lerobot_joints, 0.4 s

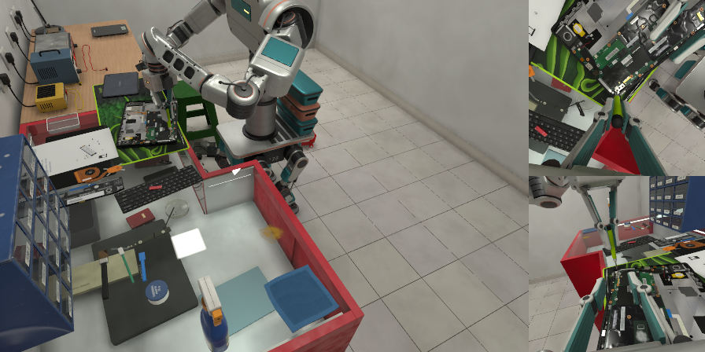R joints 49 26 -66 99 -96 38 -55, 521 111 898, 10 95 -30, 99 -10 3, 42. L joints 70 40 -58 106 132 -141 -134, 532 250 925, 0 0 -100, -92 -38 0, 13. Torso joints 267. Camera 671 1339 1595, -33 -65 -68, -90 43 3
{"right_j1.pos": 49.1, "right_j2.pos": 25.9, "right_j3.pos": -65.7, "right_j4.pos": 98.7, "right_j5.pos": -96.1, "right_j6.pos": 37.8, "right_j7.pos": -55.1, "right_grip.pos": 29, "left_j1.pos": 69.6, "left_j2.pos": 40.4, "left_j3.pos": -58.4, "left_j4.pos": 105.7, "left_j5.pos": 131.6, "left_j6.pos": -141.5, "left_j7.pos": -134.3, "left_grip.pos": 9, "t1.pos": 267.3}

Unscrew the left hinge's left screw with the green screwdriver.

{"right_j1.pos": 49.2, "right_j2.pos": 25.9, "right_j3.pos": -65.7, "right_j4.pos": 98.8, "right_j5.pos": -96.1, "right_j6.pos": 37.8, "right_j7.pos": -55.0, "right_grip.pos": 29, "left_j1.pos": 65.5, "left_j2.pos": 38.5, "left_j3.pos": -53.0, "left_j4.pos": 105.9, "left_j5.pos": 134.2, "left_j6.pos": -148.9, "left_j7.pos": -153.6, "left_grip.pos": 0, "t1.pos": 266.8}
